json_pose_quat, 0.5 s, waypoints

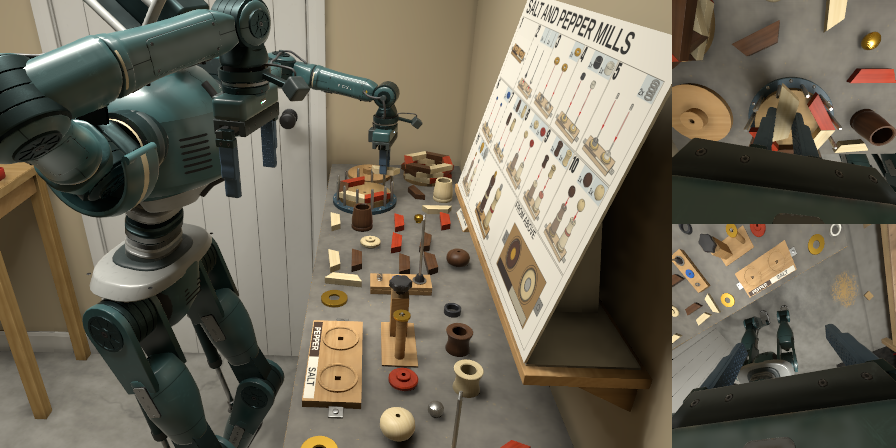R 300 -184 366, 0 0 -100, 0 -100 0, 110. L 327 568 99, 1 1 -100, 1 -100 -1, 23. Base. Camera 646 -853 662, -28 85 -45, 95 31 0
{"right": {"position": [0.300, -0.184, 0.366], "rotation": [0.000, -1.000, 0.000, 0.000], "gripper": 0.110}, "left": {"position": [0.327, 0.568, 0.099], "rotation": [0.003, -1.000, -0.004, -0.005], "gripper": 0.023}, "base": [0.000, 0.000, 0.000]}

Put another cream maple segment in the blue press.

{"left": {"position": [0.292, 0.600, 0.094], "rotation": [0.003, -0.992, 0.126, -0.003], "gripper": 0.000}}
